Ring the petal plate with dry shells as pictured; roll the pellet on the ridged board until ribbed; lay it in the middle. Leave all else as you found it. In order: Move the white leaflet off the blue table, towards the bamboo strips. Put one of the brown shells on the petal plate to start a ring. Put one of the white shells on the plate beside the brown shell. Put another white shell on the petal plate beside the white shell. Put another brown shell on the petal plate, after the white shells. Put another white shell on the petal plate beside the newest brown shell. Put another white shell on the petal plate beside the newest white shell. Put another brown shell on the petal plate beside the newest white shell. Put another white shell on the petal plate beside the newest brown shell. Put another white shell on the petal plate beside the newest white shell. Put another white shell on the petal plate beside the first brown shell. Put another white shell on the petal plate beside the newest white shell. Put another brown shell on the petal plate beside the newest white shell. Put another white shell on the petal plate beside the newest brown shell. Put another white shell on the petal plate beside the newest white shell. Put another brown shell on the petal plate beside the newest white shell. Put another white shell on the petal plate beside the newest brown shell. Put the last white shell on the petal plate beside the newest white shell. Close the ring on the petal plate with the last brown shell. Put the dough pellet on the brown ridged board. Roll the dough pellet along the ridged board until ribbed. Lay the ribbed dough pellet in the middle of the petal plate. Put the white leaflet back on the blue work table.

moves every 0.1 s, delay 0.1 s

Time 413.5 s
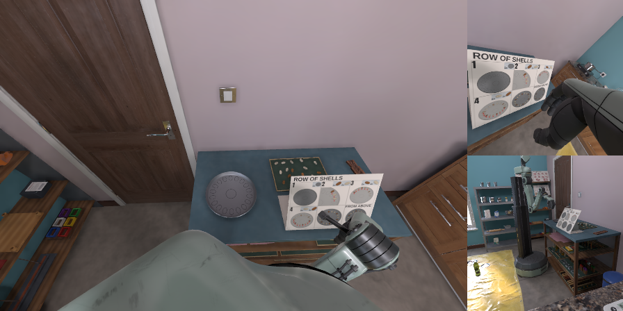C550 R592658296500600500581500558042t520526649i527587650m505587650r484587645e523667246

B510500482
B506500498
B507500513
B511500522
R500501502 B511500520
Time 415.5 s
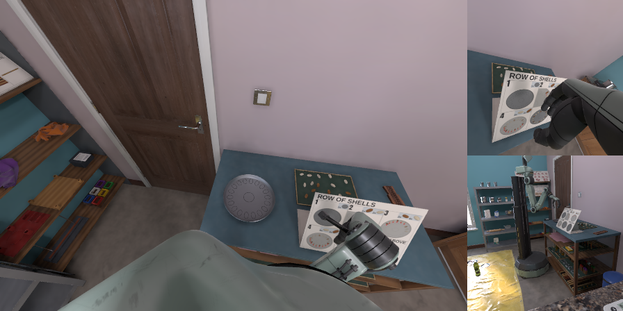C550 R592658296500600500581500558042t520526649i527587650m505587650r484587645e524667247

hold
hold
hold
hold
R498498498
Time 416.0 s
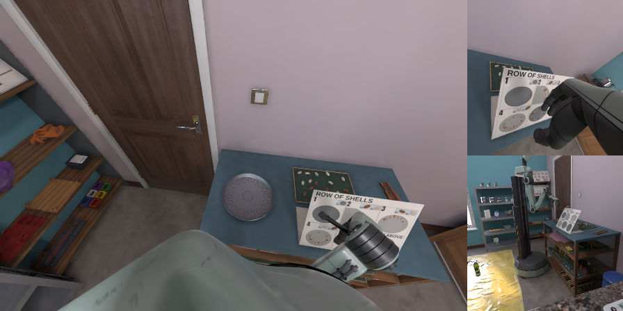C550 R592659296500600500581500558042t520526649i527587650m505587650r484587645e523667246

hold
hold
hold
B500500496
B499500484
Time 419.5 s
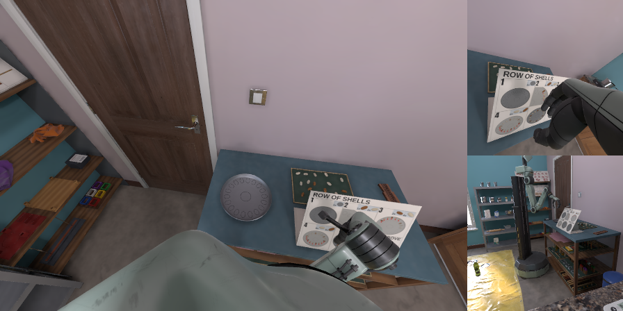C550 R592658296500600500581500558042t520526649i527587650m505587650r484587645e524667248

B498500485
B498500472
R502501500 B497500460
B496500456
B495500458
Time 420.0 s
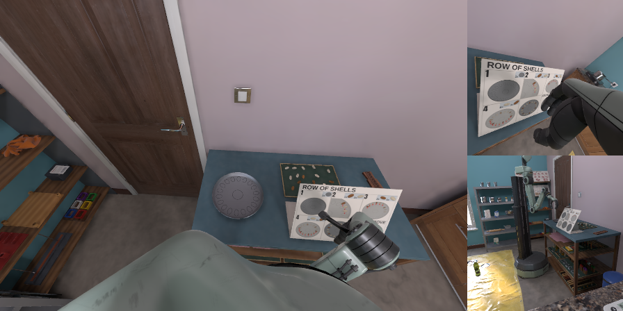C550 R592658296500600500581500558042t520526649i527587650m505587650r484587645e523667247

B496500468
B499500484
R500501503
hold
hold
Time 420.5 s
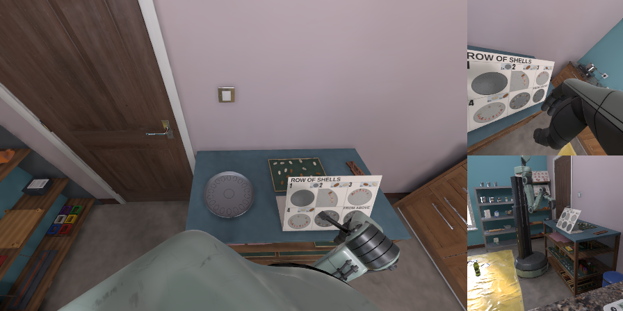C550 R592658296500600500581500558042t520526649i527587650m505587650r484587645e523667246

hold
hold
hold
hold
B503500494
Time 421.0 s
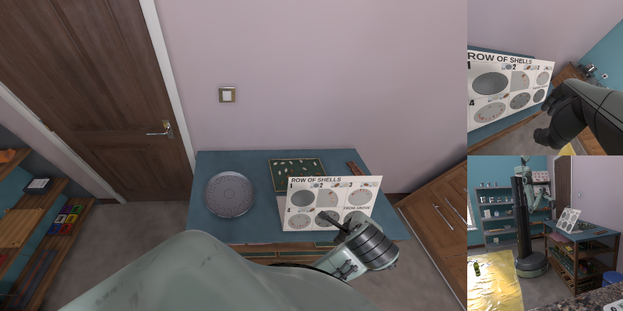C550 R592658296500600500581500558042t520526649i527587650m505587650r484587645e523667247

B509500483
B514500474
B514500475
B509500486
B506500502
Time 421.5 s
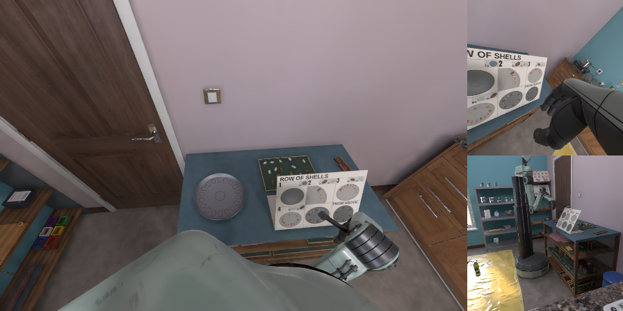C550 R591659296499600500581500558042t520526649i527587650m505587650r484587645e522667246

B508500516
B511500522
B510500517
B505500510
B500500514
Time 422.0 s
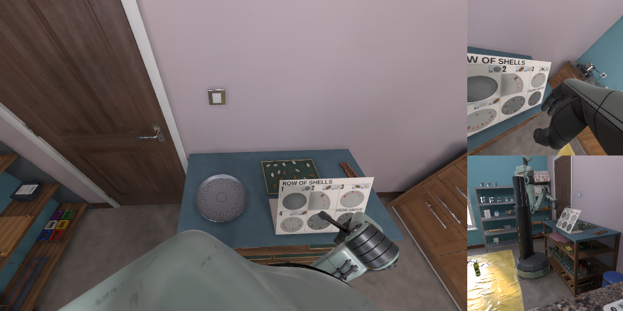C550 R591659295499600500581501558042t520526649i527587650m505587650r484587645e522667245

B499500527
R496498499 B500500540
B500500548
B500500551
B500500548
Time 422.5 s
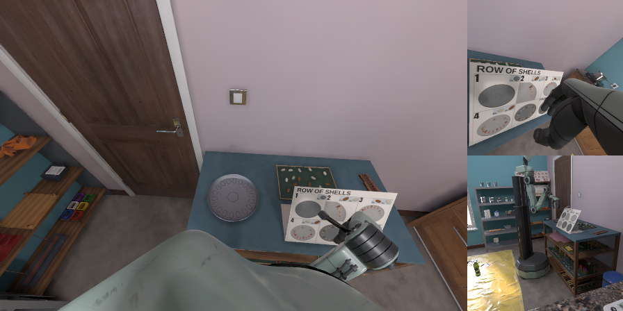C550 R592659296500600500581500558042t520526649i527587650m505587650r484587645e523667246

B500500540
B500500528
B500500513
R502501499 B496500497
B489500483
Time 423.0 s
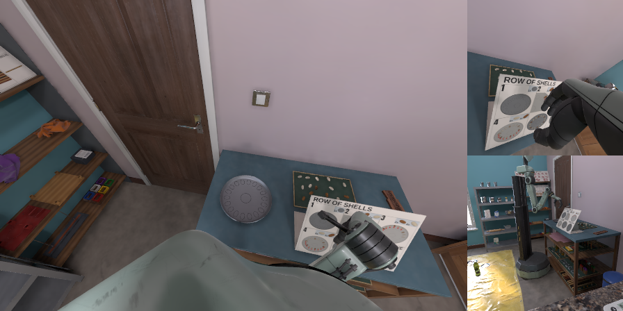C550 R592659296500600500581500558042t520526649i527587650m505587650r484587645e523667246

R499499498 B485500476
B489500481
B495500489
B498500485
B498500471
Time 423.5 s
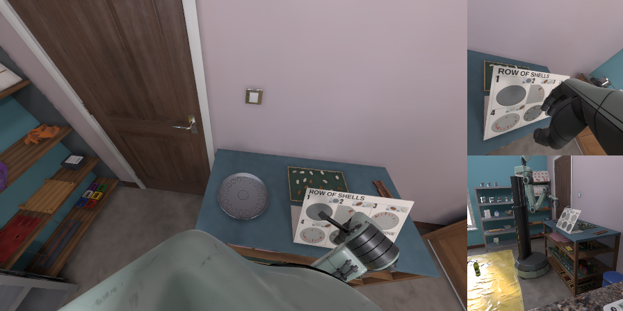C550 R592658296500600500581500558042t520526649i527587650m505587650r484587645e524667247

B497500459
B496500455
B496500459
R500500500 B497500469
B498500483
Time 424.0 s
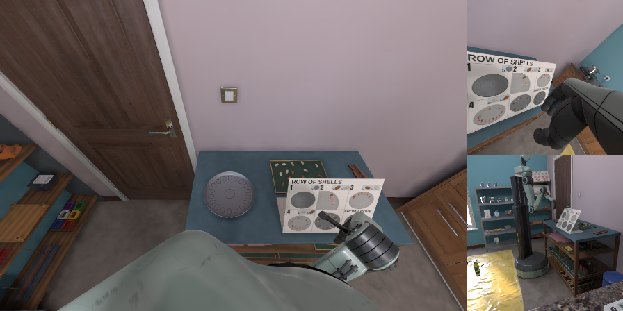C550 R592658296500600500581500558042t520526649i527587650m505587650r484587645e524667247

B502500490
R499500501 B509500484
B515500476
R503501500 B514500477
R503501500 B507500487
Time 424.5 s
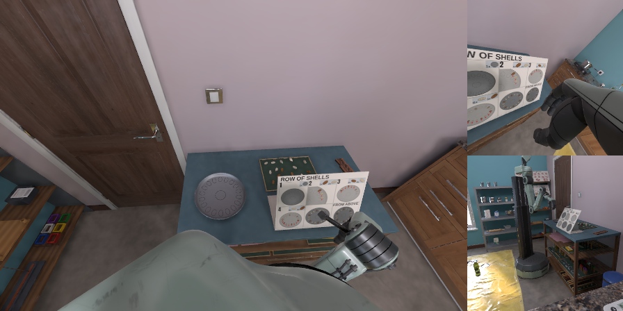C550 R592659296500600500581500558042t520526649i527587650m505587650r484587645e523667247

R499499500
hold
hold
hold
hold
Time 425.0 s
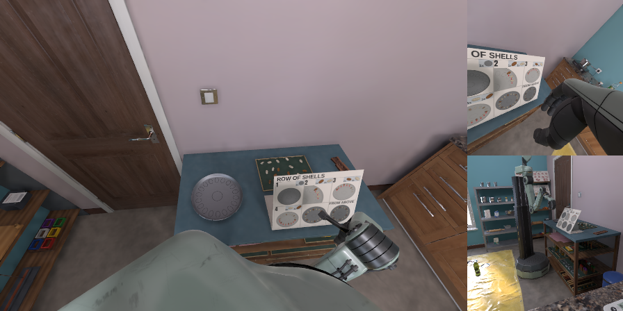C550 R592658296500600500581500558042t520526649i527587650m505587650r484587645e524667247

hold
hold
hold
hold
hold
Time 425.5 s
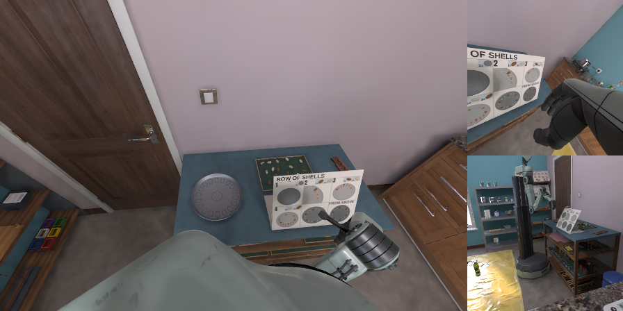C550 R592658296500600500581500558042t520526649i527587650m505587650r484587645e524667247

B504500507
B510500517
B513500522
B509500517
B503500511
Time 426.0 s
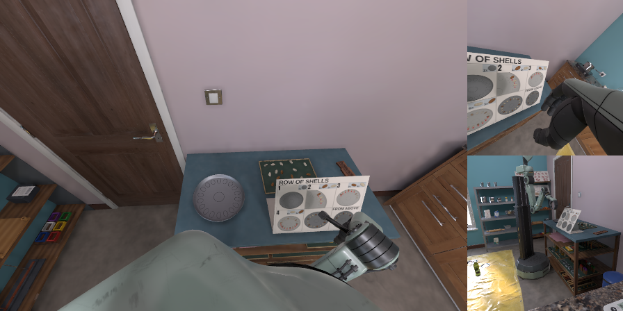C550 R592659296500600500581500558042t520526649i527587650m505587650r484587645e523667246

B500500515
B500500528
B500500541
R501501503 B500500549
B500500551
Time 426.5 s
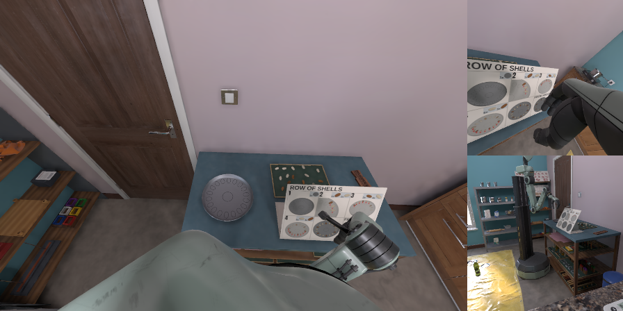C550 R592658296500600500581500558042t520526649i527587650m505587650r484587645e523667247

B500500548
B500500539
B500500525
hold
B494500493
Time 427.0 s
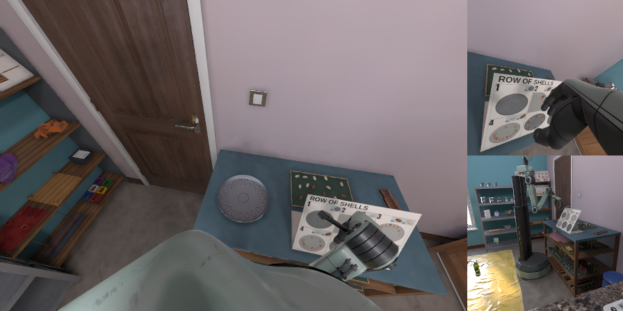C550 R592658296500600500581500558042t520526649i527587650m505587650r484587645e524667247

R501500499 B487500481
B485500477
B490500484
B496500489
B498500483
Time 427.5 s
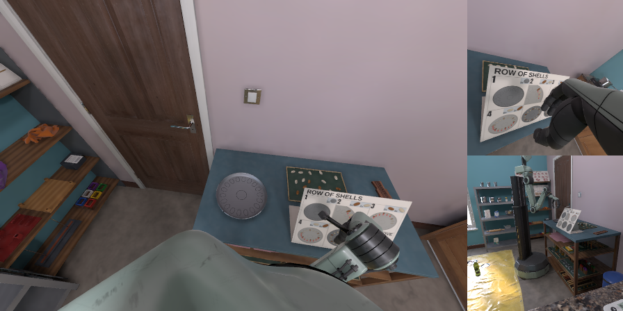C550 R593658296500600500581500558042t520526649i527587650m505587650r484587645e525667248

B498500469
R501500499 B497500458
B496500455
B496500459
B497500470
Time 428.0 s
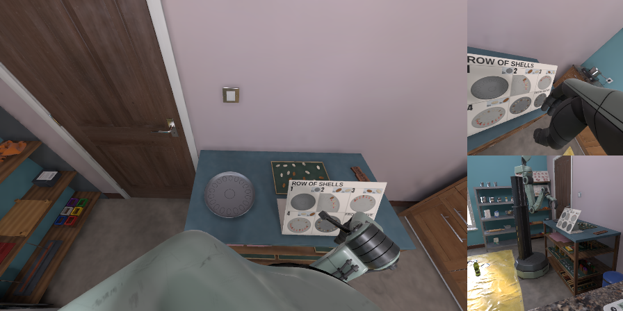C550 R592658296500600500581500558042t520526649i527587650m505587650r484587645e524667248

B499500485
R499501502 B503500491
B510500483
R501500500 B514500475
B513500476
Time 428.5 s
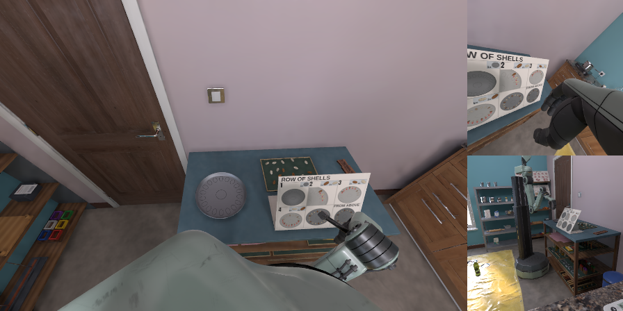C550 R592658296500600500581500558042t520526649i527587650m505587650r484587645e524667247

B507500488
B506500504
B509500517
R498499500 B512500522
B509500517
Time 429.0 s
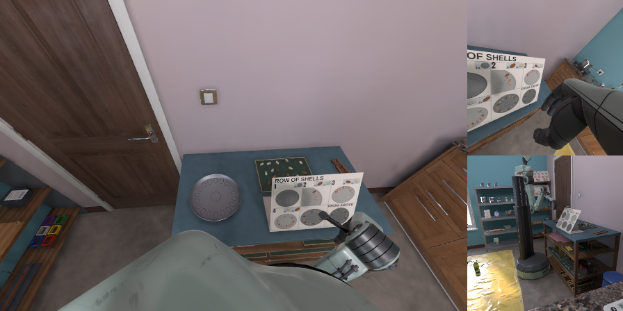C550 R592658296500600500581500558042t520526649i527587650m505587650r484587645e524667246

hold
hold
hold
hold
hold
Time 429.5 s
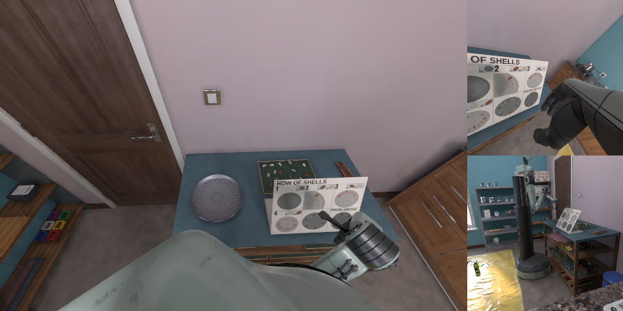C550 R592658296500600500581500558042t520526649i527587650m505587650r484587645e524667247

hold
B500500504
B501500515
B501500530
R499500501 B501500542
